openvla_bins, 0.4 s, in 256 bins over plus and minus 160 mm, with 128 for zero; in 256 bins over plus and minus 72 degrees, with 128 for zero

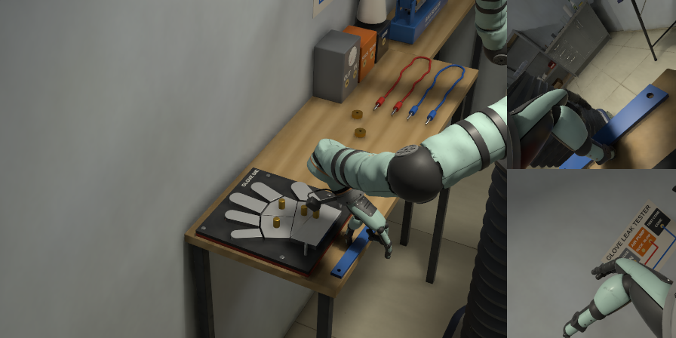R 305 -481 1646, -90 13 -42, -42 -50 76, 81, tips 13 -10 103, 18 89 104, 3 89 105. L 232 159 1583, 3 80 60, -87 -28 40, 48, tips 13 2 103, 13 -81 104, 6 -37 62. Base. Camera 1096, -2 -80 -60

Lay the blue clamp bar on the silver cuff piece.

128 128 128 128 128 128 255 128 128 128 128 128 128 128 128 128 119 123 131 128 128 128 151 128 127 127 129 129 127 128 128 128 128 128 128
